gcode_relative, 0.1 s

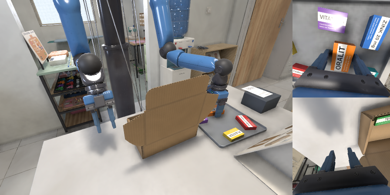R 462 -193 900, 42 0 -91, 0 100 0, 40. L 467 327 800, 0 0 -100, -97 22 0, 74. Base. Camera 872 -197 1234, -80 32 -51, 40 91 -5

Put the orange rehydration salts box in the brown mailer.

T2 G91 G1 X0.5 Y0.4 Z0.3 A0.0 B0.0 C0.0 S48.6
